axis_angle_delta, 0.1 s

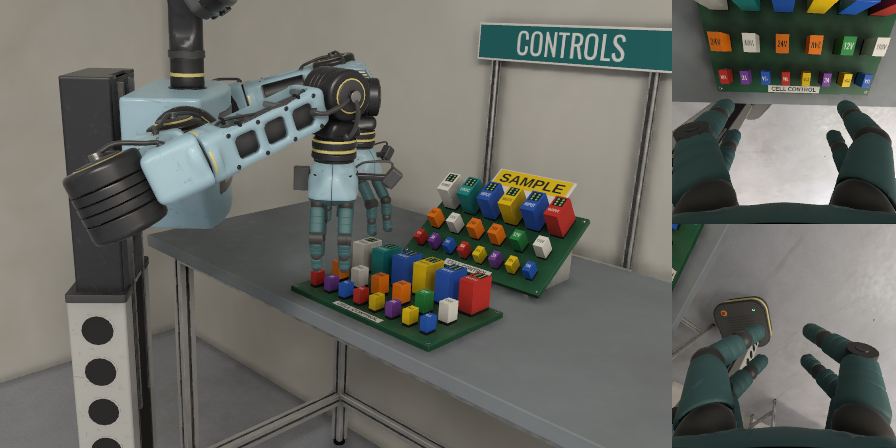R 297 -385 222, 0 0 -100, -10 -99 0, 36, tips 18 -26 131, 19 26 131, -19 26 131, -19 -26 131. L 358 -72 184, 0 0 -100, 66 -75 0, 102, tips 18 61 132, 19 -57 132, -19 -57 133, -19 57 133. Base. Camera 243 -1307 541, 6 96 -28, 100 -6 2

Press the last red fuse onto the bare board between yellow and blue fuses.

right position: 0.0 0.0 0.0; gripper: 3.6; index: 0.0 0.0 0.0; middle: 0.0 0.0 0.0; ring: 0.0 0.0 0.0
left position: -0.4 1.0 3.4; rotation: 0.00 1.00 -0.01 0.4; gripper: 11.2; thumb: 0.0 0.5 -0.1; index: 0.0 -0.8 -0.1; middle: 0.0 -0.9 -0.1; ring: 0.0 0.9 -0.1
base: 0.0 0.0 0.0
